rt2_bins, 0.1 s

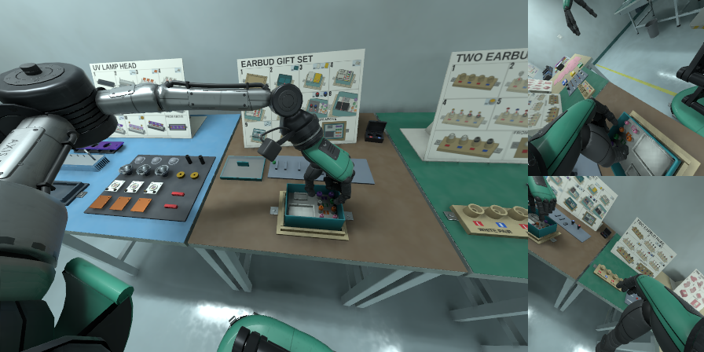R 302 -422 235, 0 0 -100, 98 21 0, 96, tips 15 -12 123, 21 106 124, 4 106 125, -13 107 122, -28 104 102. L 434 15 94, 0 -1 -100, 10 99 -1, 25, tips 15 -19 125, 15 -74 126, 6 -43 75, -10 -40 66, -21 -39 60. Base. Camera 172 32 420, 62 30 -72, 36 -93 -8

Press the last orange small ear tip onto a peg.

0 128 128 128 128 128 128 0 128 128 128 128 128 128 128 128 128 128 128 128 128 128 128 128 128 126 128 128 128 188 128 128 128 128 128 128 128 128 128 128 128 128 128 128 128 128 128 128
